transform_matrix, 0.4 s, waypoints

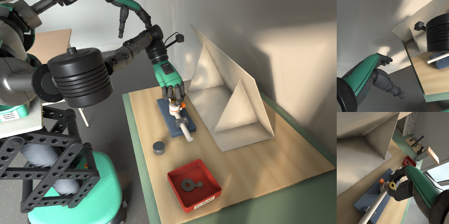R 523 -295 97, 0 1 -100, 9 -100 -1, 18, tips 15 33 124, 24 65 125, 6 67 125, -10 43 55, -22 42 51. L 495 -42 261, 0 0 -100, -100 0 0, 96, tips 15 12 123, 21 -106 124, 4 -106 125, -13 -107 122, -28 -104 102. Camera 269 -786 533, 31 67 -67, 89 -46 -5
right matrix: 0.996 0.089 0.001 0.523 0.089 -0.996 0.005 -0.295 0.002 -0.005 -1.000 0.097; gripper: 0.018; thumb: 0.015 0.033 0.124; index: 0.024 0.065 0.125; middle: 0.006 0.067 0.125; ring: -0.010 0.043 0.055; little: -0.022 0.042 0.051
left matrix: 0.001 -1.000 0.000 0.495 -1.000 -0.001 0.002 -0.042 -0.002 0.000 -1.000 0.261; gripper: 0.096; thumb: 0.015 0.012 0.123; index: 0.021 -0.106 0.124; middle: 0.004 -0.106 0.125; ring: -0.013 -0.107 0.122; little: -0.028 -0.104 0.102

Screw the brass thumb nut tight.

right matrix: 0.982 -0.189 -0.009 0.524 -0.189 -0.982 -0.004 -0.292 -0.008 0.006 -1.000 0.098; gripper: 0.003; thumb: 0.016 0.043 0.121; index: 0.023 0.060 0.124; middle: 0.006 0.058 0.122; ring: -0.010 0.044 0.055; little: -0.021 0.042 0.051
left matrix: 0.002 -1.000 -0.001 0.495 -1.000 -0.002 0.001 -0.041 -0.001 0.001 -1.000 0.261
